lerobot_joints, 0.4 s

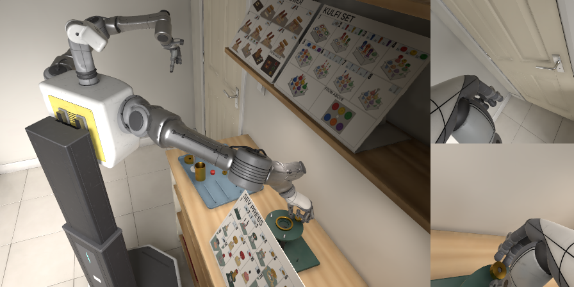R joints -27 88 -7 90 -136 53 -83, 318 -748 119, -1 0 -100, 21 -98 0, 29, tips 15 28 135, 26 73 135, 7 73 136, -11 45 65. L joints 97 47 -71 91 -112 93 -97, 661 82 488, 0 0 -100, -94 -35 0, 104, tips 9 10 133, 25 -112 135, 6 -113 135, -11 -113 131. Torso joints 925. Base. Camera -555 -843 1083, 70 39 -59, 49 -87 1
{"right_j1.pos": -27.0, "right_j2.pos": 87.6, "right_j3.pos": -7.5, "right_j4.pos": 90.1, "right_j5.pos": -136.2, "right_j6.pos": 52.7, "right_j7.pos": -83.3, "right_grip.pos": 28, "right_thumb_x.pos": 14.7, "right_thumb_y.pos": 27.6, "right_thumb_z.pos": 134.5, "right_index_x.pos": 26.2, "right_index_y.pos": 72.7, "right_index_z.pos": 135.5, "right_middle_x.pos": 7.1, "right_middle_y.pos": 72.9, "right_middle_z.pos": 135.9, "right_ring_x.pos": -10.9, "right_ring_y.pos": 44.5, "right_ring_z.pos": 64.9, "left_j1.pos": 97.1, "left_j2.pos": 47.1, "left_j3.pos": -70.8, "left_j4.pos": 91.4, "left_j5.pos": -112.3, "left_j6.pos": 93.1, "left_j7.pos": -97.2, "left_grip.pos": 100, "left_thumb_x.pos": 8.8, "left_thumb_y.pos": 9.9, "left_thumb_z.pos": 133.1, "left_index_x.pos": 24.9, "left_index_y.pos": -112.5, "left_index_z.pos": 134.8, "left_middle_x.pos": 6.5, "left_middle_y.pos": -112.6, "left_middle_z.pos": 135.3, "left_ring_x.pos": -11.4, "left_ring_y.pos": -113.2, "left_ring_z.pos": 131.3, "t1.pos": 925.1, "forward.pos": 0.0, "left.pos": 0.0, "turn_left.pos": 0.0}

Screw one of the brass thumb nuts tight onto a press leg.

{"right_j1.pos": -30.7, "right_j2.pos": 97.0, "right_j3.pos": -20.7, "right_j4.pos": 84.0, "right_j5.pos": -127.1, "right_j6.pos": 10.4, "right_j7.pos": -112.3, "right_grip.pos": 27, "right_thumb_x.pos": 14.7, "right_thumb_y.pos": 28.1, "right_thumb_z.pos": 134.5, "right_index_x.pos": 26.4, "right_index_y.pos": 73.3, "right_index_z.pos": 135.5, "right_middle_x.pos": 7.1, "right_middle_y.pos": 73.3, "right_middle_z.pos": 135.9, "right_ring_x.pos": -10.9, "right_ring_y.pos": 43.5, "right_ring_z.pos": 70.9, "left_j1.pos": 97.1, "left_j2.pos": 47.1, "left_j3.pos": -70.8, "left_j4.pos": 91.5, "left_j5.pos": -112.3, "left_j6.pos": 93.1, "left_j7.pos": -97.1, "left_grip.pos": 100, "left_thumb_x.pos": 8.8, "left_thumb_y.pos": 9.9, "left_thumb_z.pos": 133.1, "left_index_x.pos": 24.9, "left_index_y.pos": -112.5, "left_index_z.pos": 134.8, "left_middle_x.pos": 6.5, "left_middle_y.pos": -112.6, "left_middle_z.pos": 135.3, "left_ring_x.pos": -11.4, "left_ring_y.pos": -113.2, "left_ring_z.pos": 131.3, "t1.pos": 924.9, "forward.pos": 0.1, "left.pos": 0.0, "turn_left.pos": 0.0}
